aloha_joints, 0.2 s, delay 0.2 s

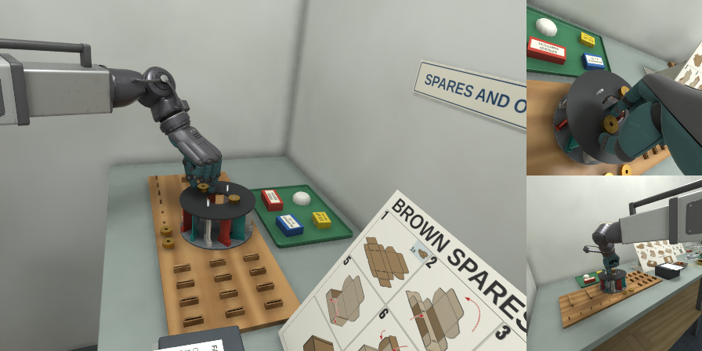R joints -12 86 112 -34 -72 70, 705 49 962, -2 0 -100, 63 -78 -1, 9, tips 15 26 122, 15 68 123, 7 33 70, -7 29 65, -17 31 57. Torso joints 705. Base. Camera 439 -605 1335, 49 76 -43, 86 -50 9
[-0.213, 1.501, 0.112, -0.594, -1.252, 1.220, 0.10, 0.015, 0.026, 0.122, 0.015, 0.068, 0.123, 0.007, 0.033, 0.070, -0.007, 0.029, 0.065, -0.017, 0.031, 0.057, 0.705, 0.000, 0.000, 0.000]

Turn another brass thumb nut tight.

[-0.058, 1.492, 0.069, -0.031, -0.852, 0.057, 0.11, 0.015, 0.029, 0.122, 0.014, 0.070, 0.123, 0.006, 0.037, 0.087, -0.009, 0.031, 0.078, -0.018, 0.033, 0.071, 0.705, 0.000, 0.000, 0.000]
